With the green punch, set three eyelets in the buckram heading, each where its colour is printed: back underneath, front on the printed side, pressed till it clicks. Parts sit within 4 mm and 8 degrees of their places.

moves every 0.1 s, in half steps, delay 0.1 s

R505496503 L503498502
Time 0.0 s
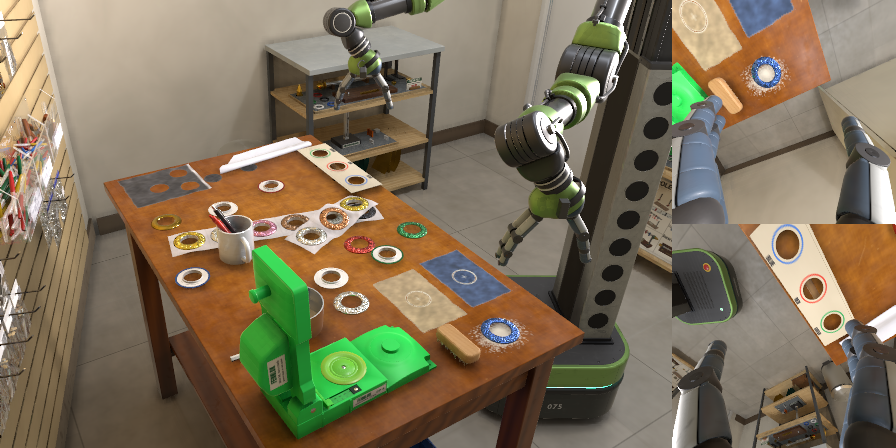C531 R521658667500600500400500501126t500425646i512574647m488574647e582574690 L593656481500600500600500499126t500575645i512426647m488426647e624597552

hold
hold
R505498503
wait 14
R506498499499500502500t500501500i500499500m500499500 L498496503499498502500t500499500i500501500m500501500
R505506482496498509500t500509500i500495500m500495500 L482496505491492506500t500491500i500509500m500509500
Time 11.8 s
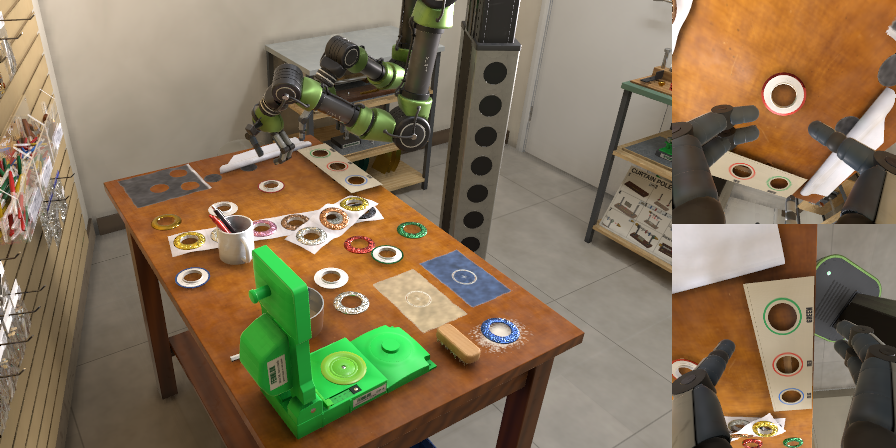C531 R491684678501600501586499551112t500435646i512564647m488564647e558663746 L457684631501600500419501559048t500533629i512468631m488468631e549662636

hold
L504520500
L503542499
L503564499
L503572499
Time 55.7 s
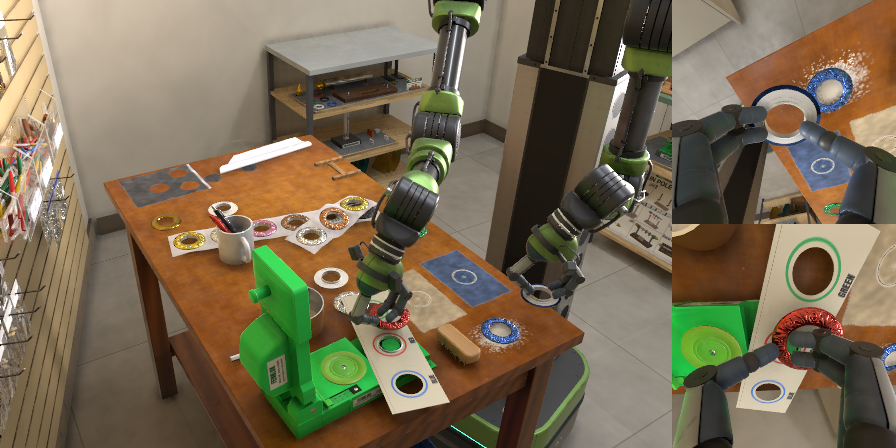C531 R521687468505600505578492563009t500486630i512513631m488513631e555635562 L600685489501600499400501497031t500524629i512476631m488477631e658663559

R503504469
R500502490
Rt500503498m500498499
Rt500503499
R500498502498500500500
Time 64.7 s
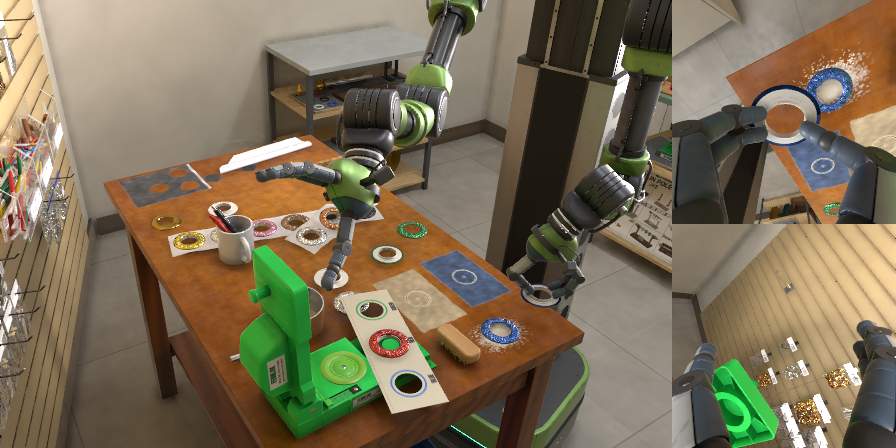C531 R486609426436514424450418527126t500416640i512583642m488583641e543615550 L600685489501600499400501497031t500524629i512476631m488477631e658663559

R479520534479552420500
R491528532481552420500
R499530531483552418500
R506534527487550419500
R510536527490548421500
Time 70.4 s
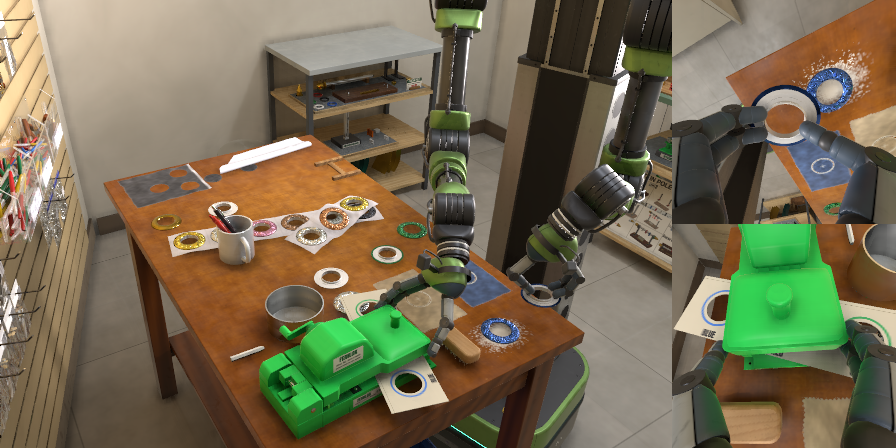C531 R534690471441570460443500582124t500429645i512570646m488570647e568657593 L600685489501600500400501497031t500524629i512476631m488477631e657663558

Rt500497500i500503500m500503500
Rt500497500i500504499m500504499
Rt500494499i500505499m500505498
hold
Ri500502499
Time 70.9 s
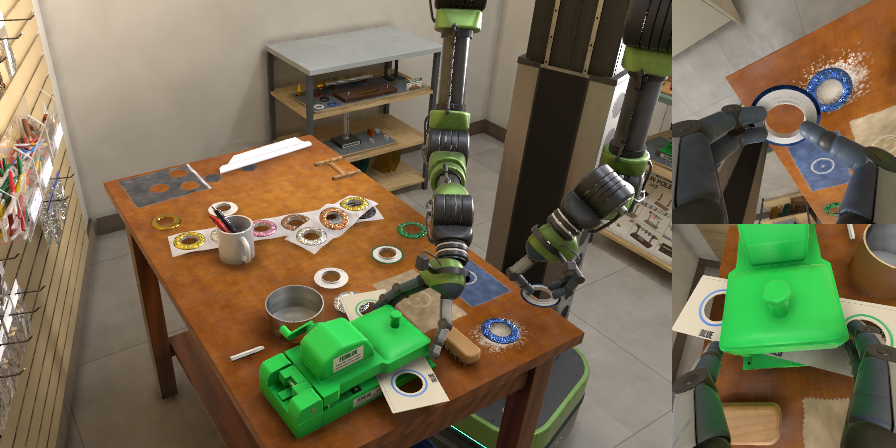C531 R534691471442571460444501583126t500422644i512576646m488575646e568657593 L600685489501600500400501497031t500524629i512476631m488477631e657663558

Rt500500501
Rt500502501
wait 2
R500488502503500495500
R498478502508500489500
R498462500513500480500
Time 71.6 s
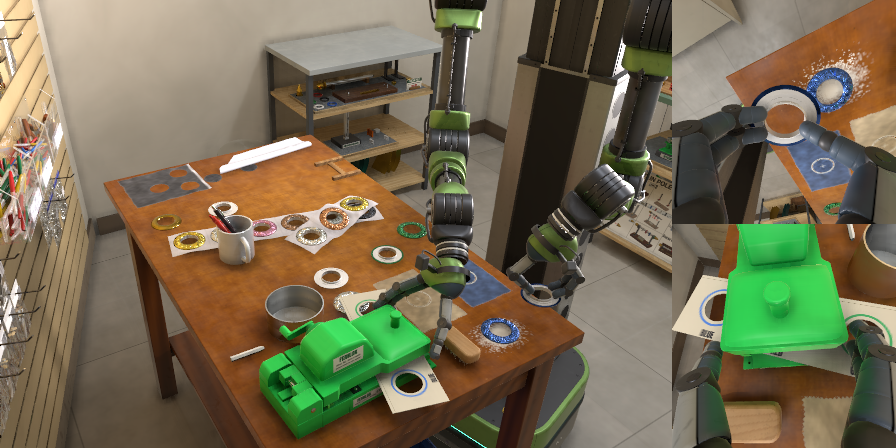C531 R534690471443572461444501583126t500422644i512577645m488577645e568657593 L600685489501600499400501497031t500524629i512476631m488477631e657663558

R498456500518500471500t500506502i500497502m500497502
R498458498523500466500t500514501i500489502m500490502
R494470499525500464500t500512501m500489502
R493480497525500464500t500511499i500488500m500488500
R491488497523500464500t500511500i500489500m500489500
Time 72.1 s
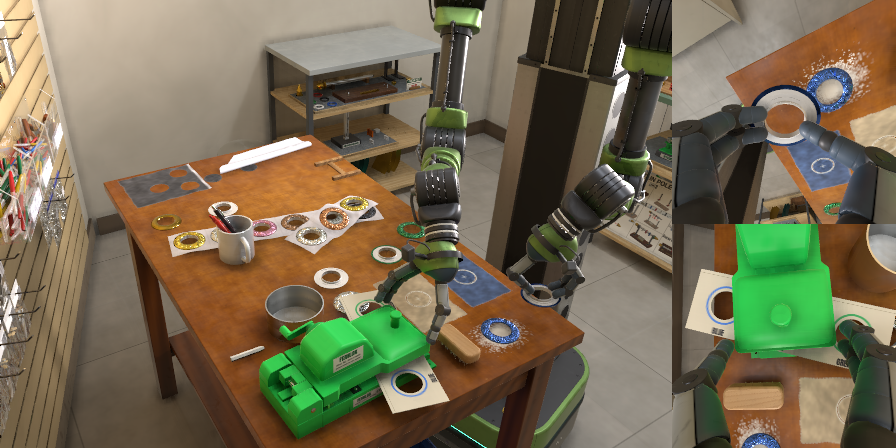C531 R533683471462588473444500583114t500435646i512566647m488567647e563653584 L600685489501600499400501497031t500524629i512476631m488477631e657663558

R491492497523500464500t500511500i500489500m500489500
R491494497525500464500t500505500i500491500m500495500
R491494497525500464500t500504500i500496500m500495500
R491494497523500466500t500500499i500501500m500501500
R494496499518500473500t500508500i500496500m500494500
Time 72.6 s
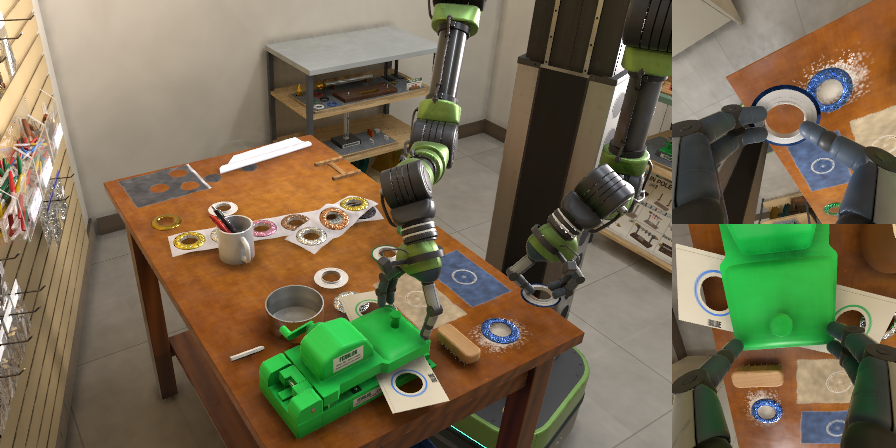C531 R532682470488599491444500583092t500446646i512554647m488555647e555644571 L600685489501600499400501497031t500524629i512476631m488477631e658663559

R496496499513500480500t500501500i500498500m500497500
R498496500508500487500t500508500i500494500m500494500
Rt500497500i500500499m500499500
hold
R500500502t500496500i500502500m500501500
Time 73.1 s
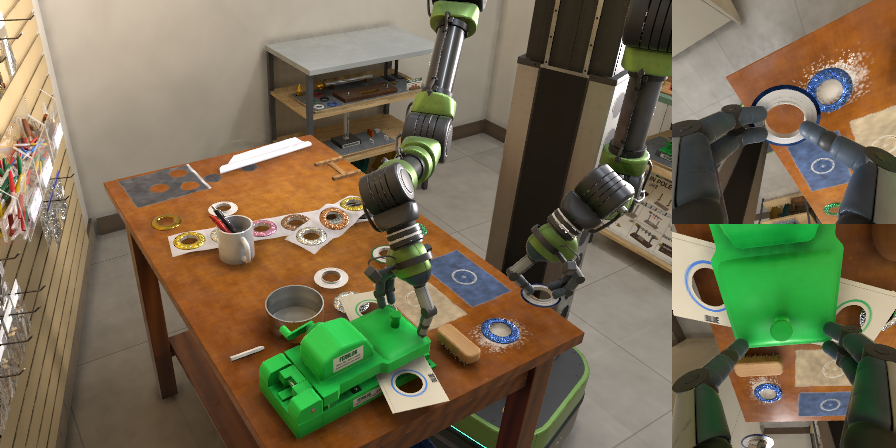C531 R532681469500600500444500583083t500450645i512551646m488551647e550637565 L600685489501600499400501497031t500524629i512476631m488477631e658663559

R501508504
R501520506
R501528508
R501530508
R501536508i500499500
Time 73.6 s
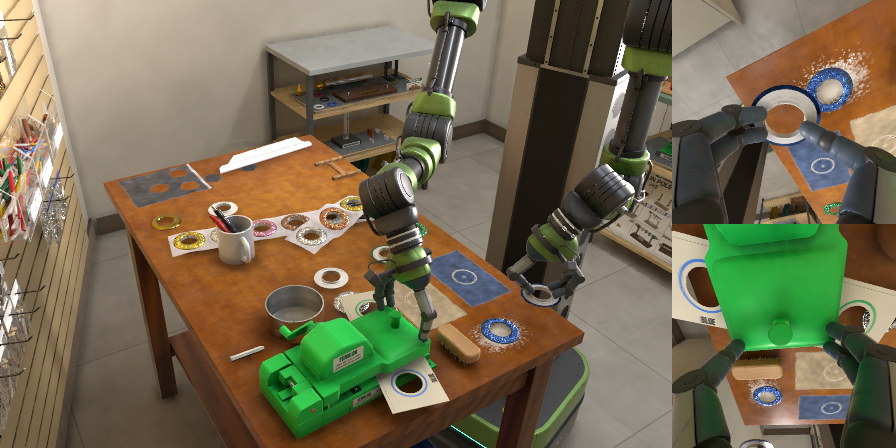C531 R532683470500600500444500583088t500447645i512553646m488552646e551638566 L600685489501600499400501497031t500524629i512476631m488477631e658663559

R502544510
R502544510
Ri500497501
hold
Rt500500501m500500502
Ri500496501
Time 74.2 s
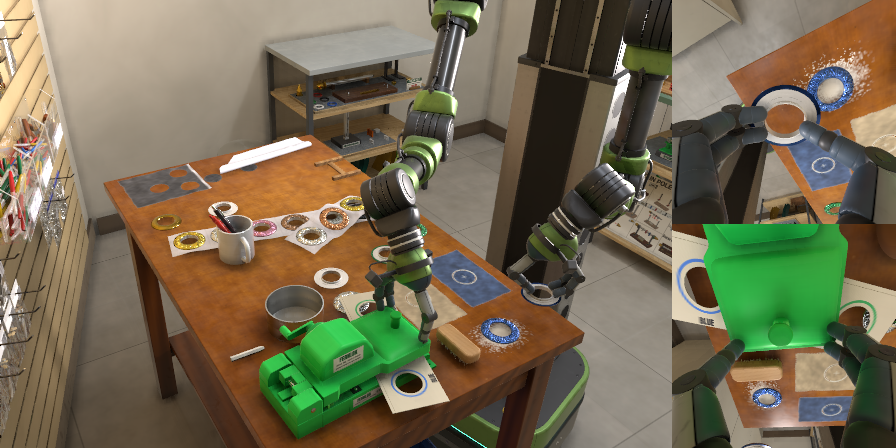C531 R532684470499600500444500583089t500447645i512554646m488552645e551637565 L600685490501600499400501497031t500524629i512476631m488477631e657663558

R502544510
R502550512i500496502m500500503
R502556512i500495502
R502558512m500499503
hold
Ri500494501
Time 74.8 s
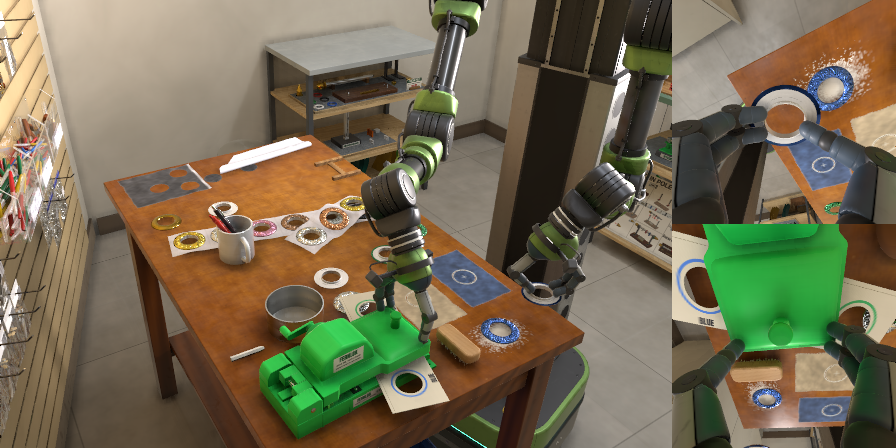C531 R532684470498600500444499583089t500447645i512554646m488553646e551637565 L600685490500600499400500497031t500524629i512476631m488477631e657663558

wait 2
R502538510t500500501i500493501
R501516508
R501496504
R500478502t500496501i500499501m500505502
R502476502492500503500t500486500i500510501m500516500 Lt500496498i500502500m500503498
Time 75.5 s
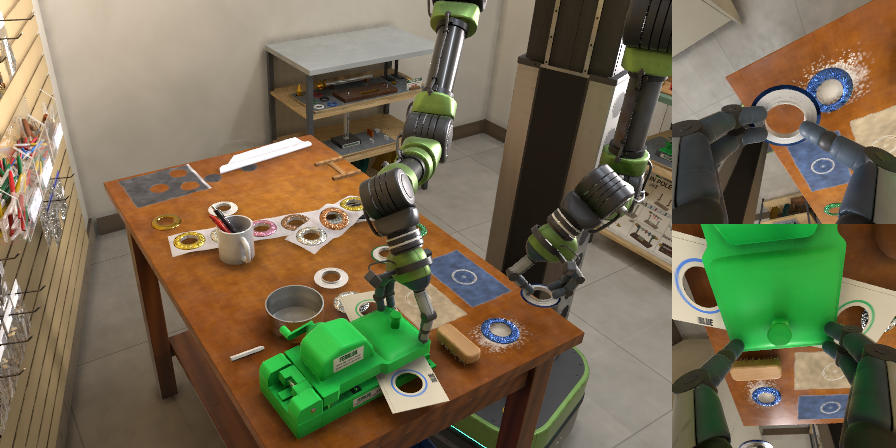C531 R532684470500600501444499583087t500446646i512551647m488551648e550637565 L600685489501600500400501497031t500524629i512476631m488477631e657664558

R505480503489500510500t500476498i500523500m500522498
R507492507487500518500t500479497i500525497m500521496
R505496505484500525500t500488497i500517496m500513496
R505500505480500527500
R505500505478500530500
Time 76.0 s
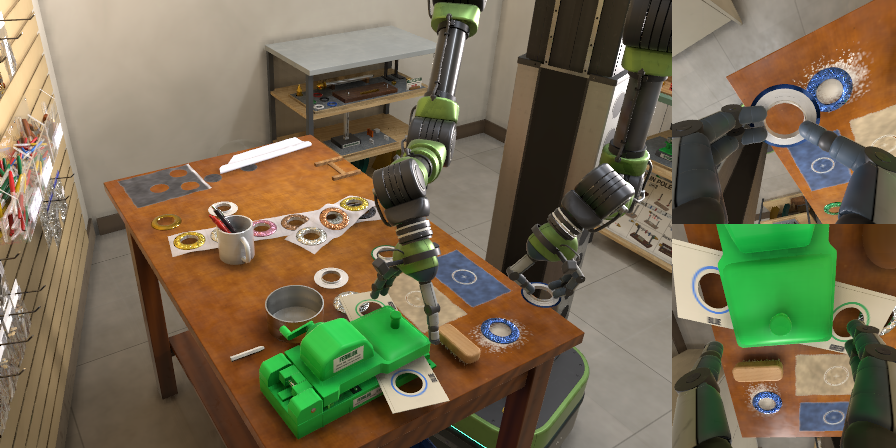C531 R532681470488599492444500583126t500421644i512576645m488577645e554642569 L600685489501600499400501497031t500524628i512475631m488476630e658663559

R507500505479500532500
R507500507479500532500
R507500507479500532500
R505502507479500532500
R507502505479500532500
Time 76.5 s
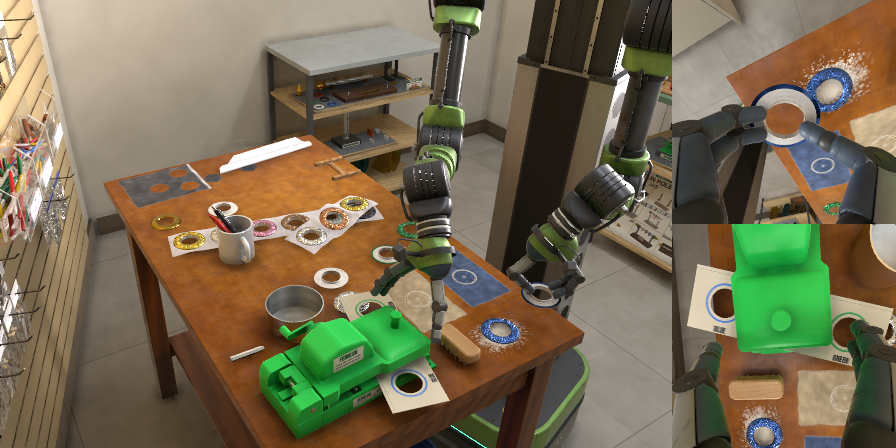C531 R533681470466591476444501583126t500421643i512578645m488578644e561650579 L600685489501600500400501497031t500524628i512475631m488476630e657663558

R505502505481500531500
R507500505481500531500
R505500505480500529500
R505502505484500525500
R503504506487500518500
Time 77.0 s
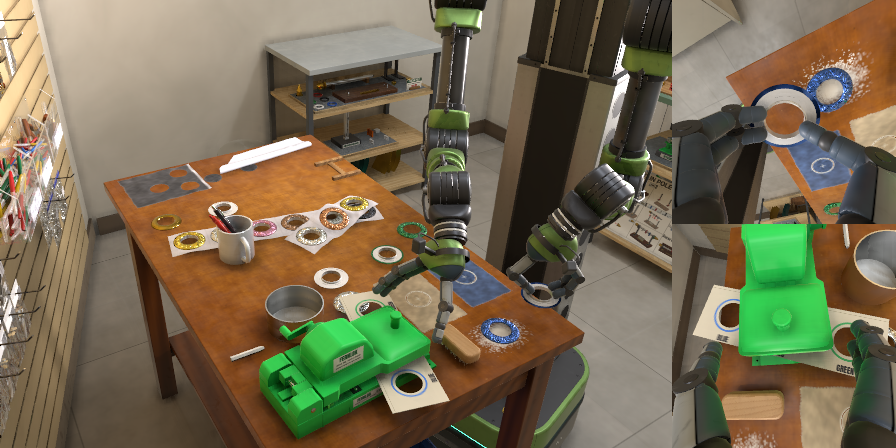C531 R534681471446576463444500583126t500421643i512578645m488578644e566656589 L600685489501600500400501497031t500524628i512475631m488476630e657663558

R503520504
R500538502
R500550502
R500548502
R500532502 Li500504499
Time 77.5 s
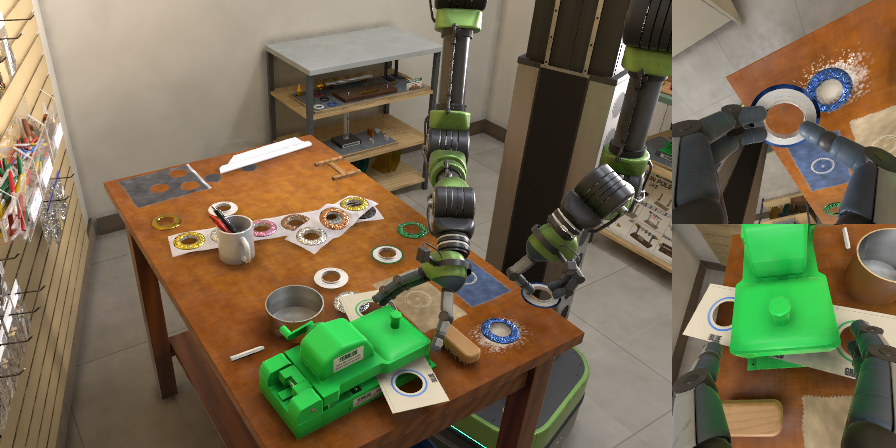C531 R534687471442571460444500583126t500421643i512578645m488578644e568657593 L600685489501600500400501497031t500524628i512475631m488476630e657663558

R500516502
hold
Rt500504502i500495502m500495502
Rt500512502i500487502m500488502
Rt500512502i500488502
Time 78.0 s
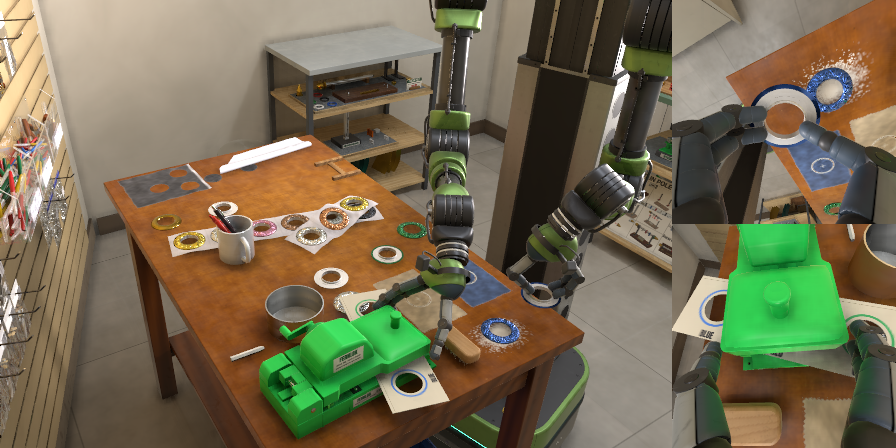C531 R534691471442571460444501583126t500423644i512576645m488576645e568657593 L600685489501600499400501497031t500524628i512475631m488476630e657663558

Rt500501500i500494501m500493501
Rt500503501m500498501
Rt500507503i500495502m500496502
Rt500512504i500493502m500494502
hold
R498494502t500509503i500493502
R498480502i500492502m500493502
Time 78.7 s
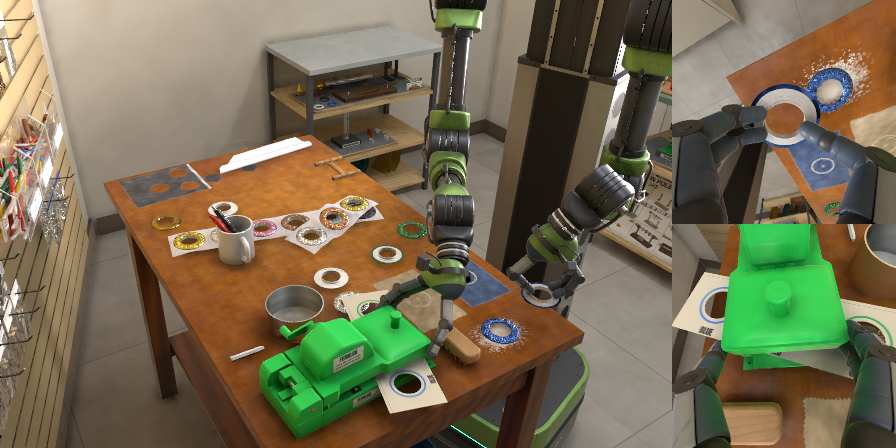C531 R534691471442571460444501583123t500429645i512569646m488569646e568657593 L600685489501600500400501497031t500524628i512475631m488476630e657663558

R494456501
R489422496
R480394491502500498500
R471380484
R460378478504500497500
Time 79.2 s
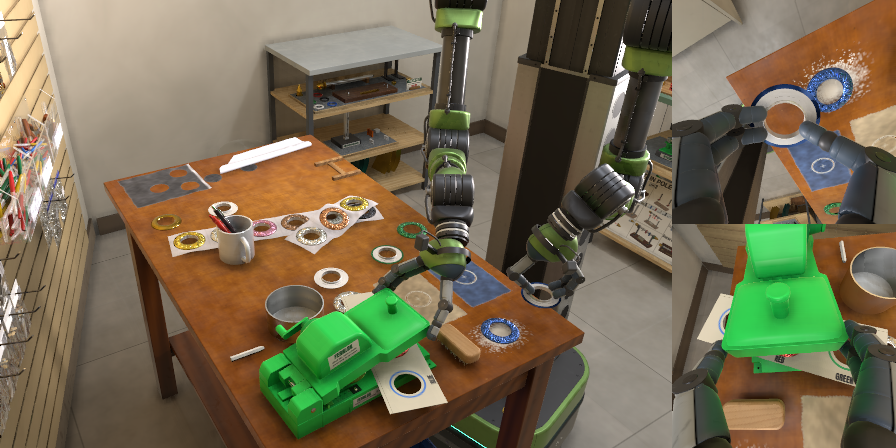C531 R532677470443571460444501583123t500428645i512569646m488569647e567656591 L600685489501600499400501497031t500524628i512475631m488476630e657663558

R451380471
R442384467
R433392460502500498500
R426400455
R417408450502500498500
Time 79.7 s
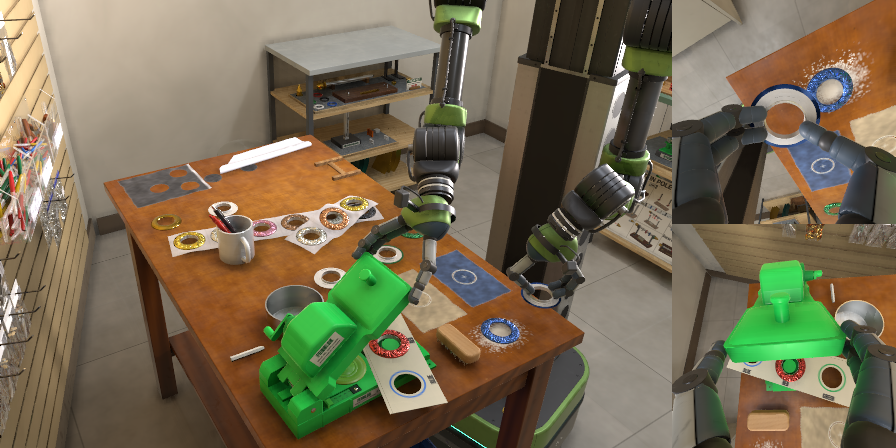C531 R521652462444573461444501583123t500428645i512569647m488569646e561648576 L600685489501600499400501497031t500524628i512475631m488476630e657663558

R413418447502500498500
R406428444502500498500
R402440441502500498500i500496501
R399452437502500498500
R397462437502500498500
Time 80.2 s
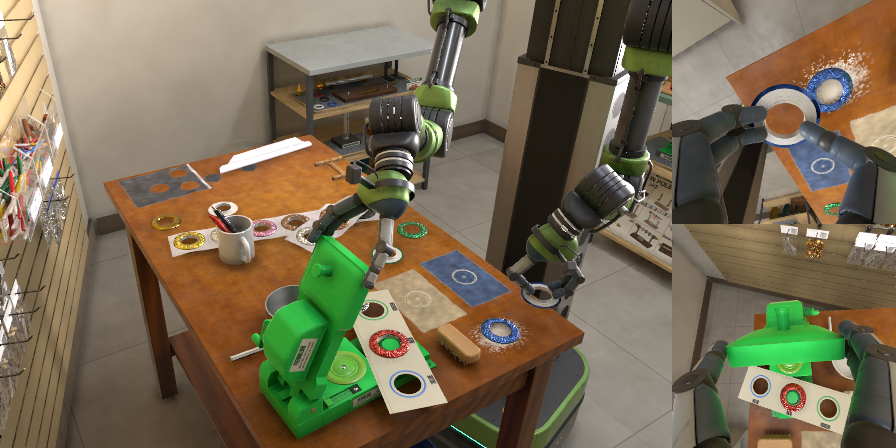C531 R501635448445575463444501583122t500428645i512566647m488569646e549631560 L600685489501600499400501497031t500524628i512475631m488476630e657663559

R404476440
R412486445
R428494457500498498500
R444498468t500506502i500499500m500493502
R467500483t500502500i500501500m500497501 Lt500497499i500504498m500503499
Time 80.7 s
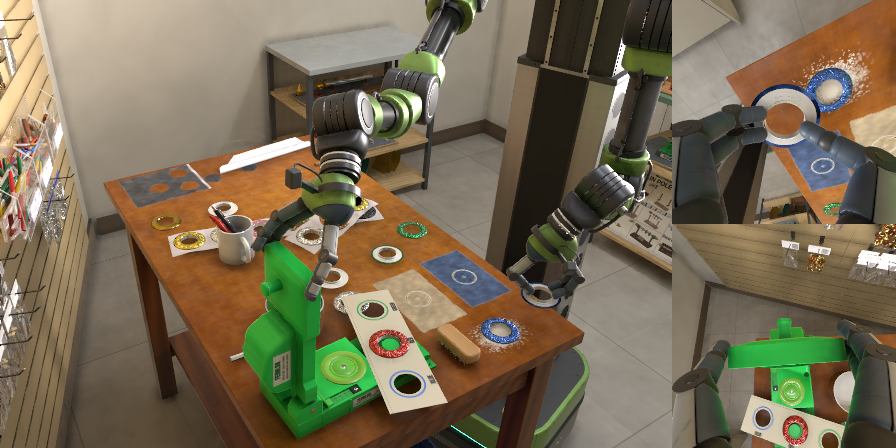C531 R481630435447576464444500583120t500430646i512564648m488570646e537608548 L600685489501600499400501497031t500524628i512475631m488476630e658663559

R485502494498500500500t500499500i500502500m500501500
Rt500497500i500504500m500502500
Rt500496500i500504500m500503500
Rt500496499i500505500m500504500
Rt500489494i500513495m500510496
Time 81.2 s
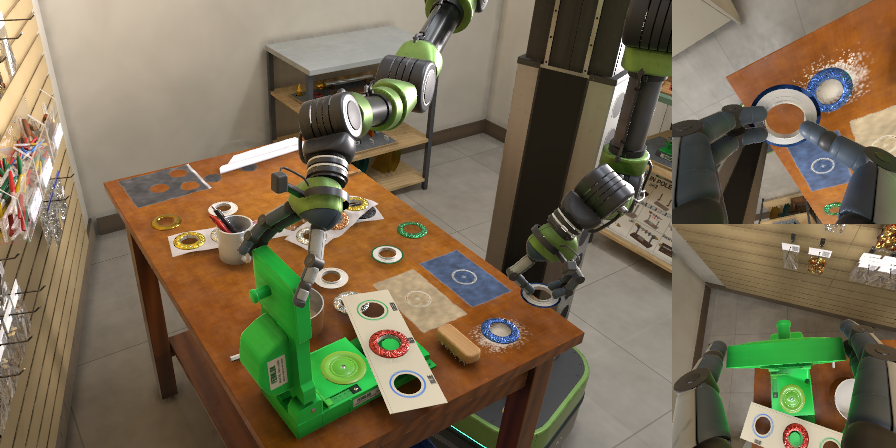C531 R478631433447576464444500583126t500425645i512569647m488574646e534600546 L600685489501600499400501497031t500524629i512476631m488477630e658663559

R503498504t500488493i500513494
Rt500493496
Rt500499499
hold
Rt500501501
hold
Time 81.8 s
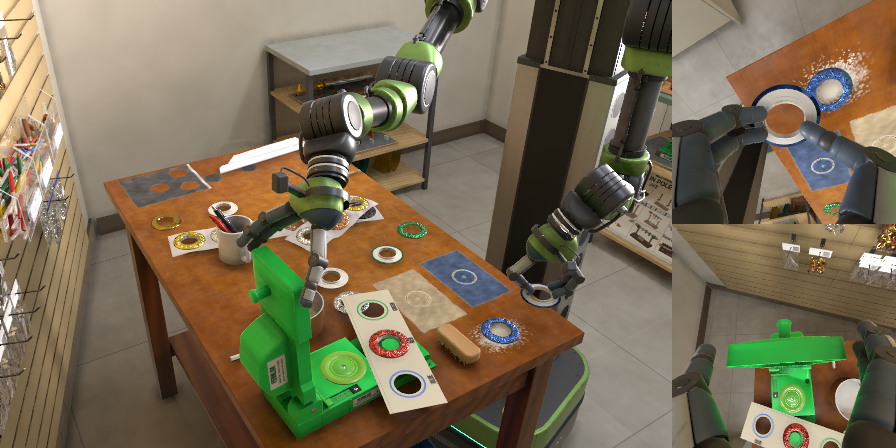C531 R478631433447576463444500583126t500416640i512583641m488583642e535601546 L600685489501600499400501497031t500524629i512476631m488477630e658663559

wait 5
R501496504
hold
hold
R512482512
R523466521500498502500t500505503i500496502m500495503
R533454529500494512500t500513505i500488505m500487505
R534452533500486528500t500513505
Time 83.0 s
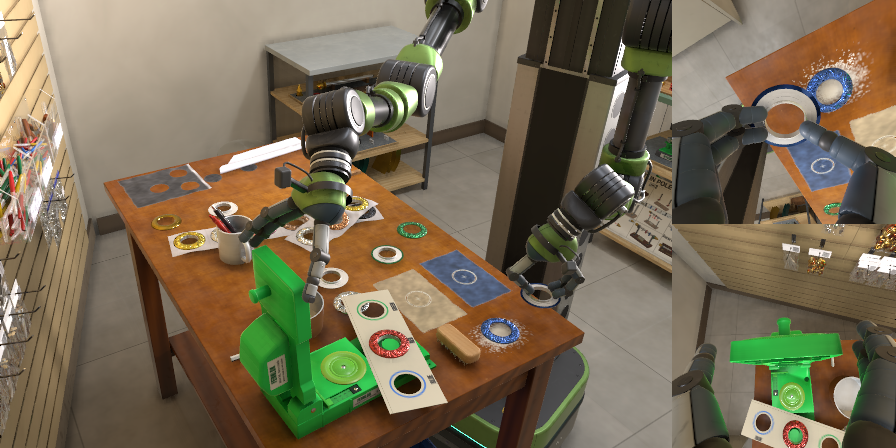C531 R480628435447576463444500583126t500416641i512582642m488582642e535604547 L600685489501600500400501497031t500524629i512476631m488477630e658663559

R530458536500474551500t500510503m500489503
R524468535503464570500t500507501i500492501m500493501
R521476533505458582500t500505500m500495500
R523480529510456588500t500505500i500494500m500496500
R526482522514456587500t500504501i500497501 Li500504498m500502500
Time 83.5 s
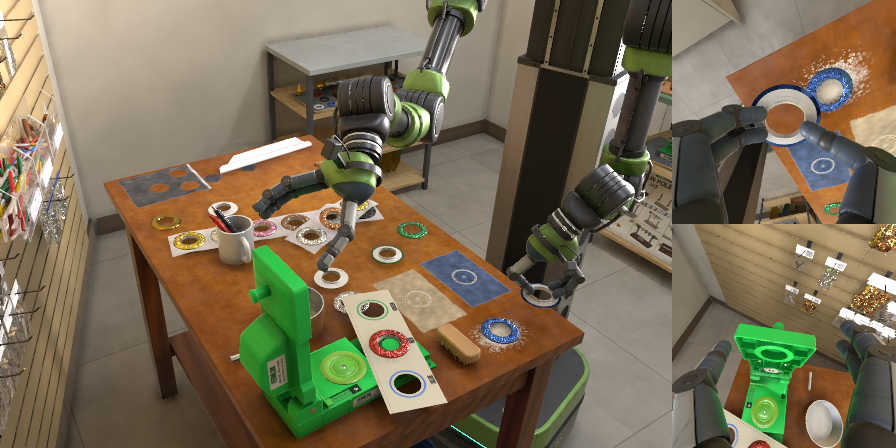C531 R486619441430551450432474569117t500432646i512567646m488566647e543622554 L600685489501600500400501497031t500524629i512476631m488477630e658663559

R531484515520456586500t500513502i500490502m500490502
R538490510523456583500t500500499i500499500m500499500
R543496505527456583500t500497499m500501499
R549504504531456582500m500504499
R553510504533454582500
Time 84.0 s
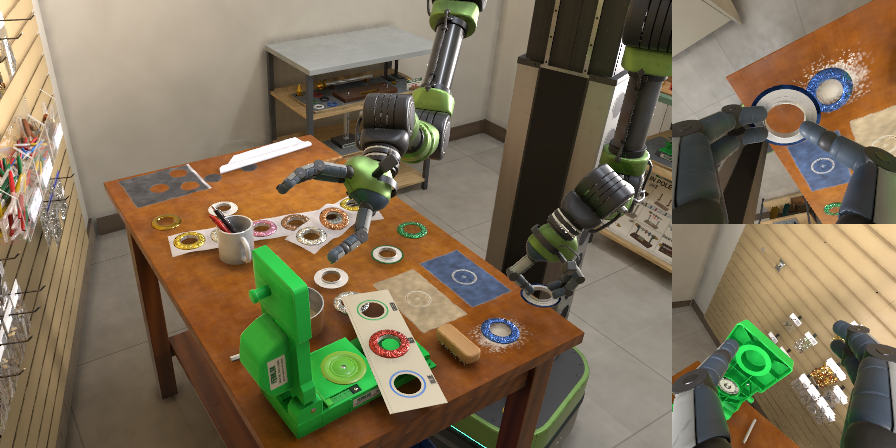C531 R493616444431512429447424539107t500438646i512562647m488562647e549635563 L600685489501600500400501497031t500524629i512476631m488477631e658663559

R559520505537454579500
R562530506538452577500
R564540510540452575500
R563552516542450574500
R562562521546450572500
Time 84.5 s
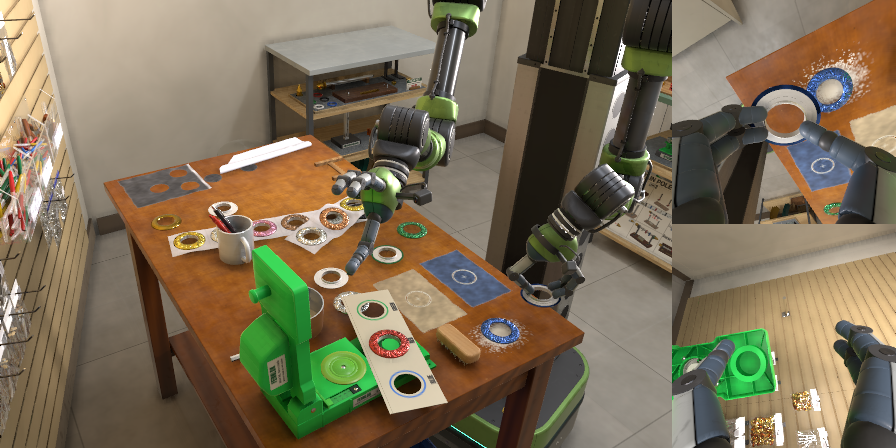C531 R507621444459499409497400502111t500435646i512563647m488564647e553642569 L600685489501600500400501497031t500524629i512476631m488477631e658663559

R561572527547450569500
R558580533551450567500
R553588540553448565500
R544592548554448562500
R537598555556446560500
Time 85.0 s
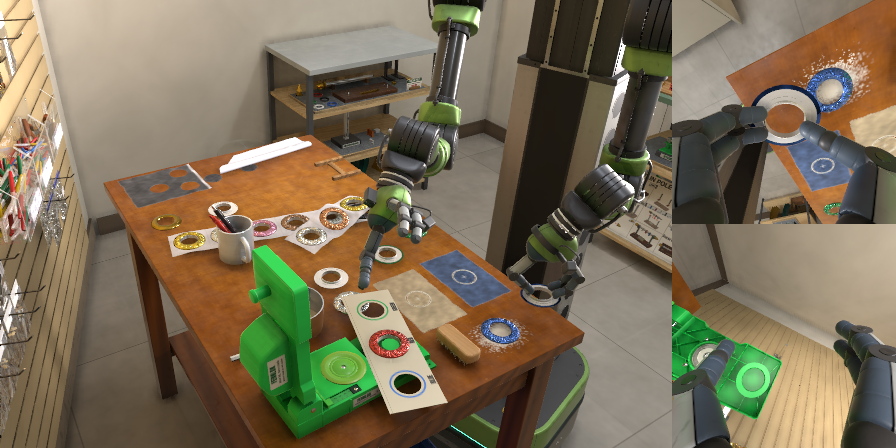C531 R521638450493522403553418478111t500435646i512563647m488564647e557647576 L600685489501600500400501497031t500524629i512476631m488477631e658663559

R530598562560446557500
R523598567561446555500
R514596573565446553500
R504594576566446548500
R490590577570446544500
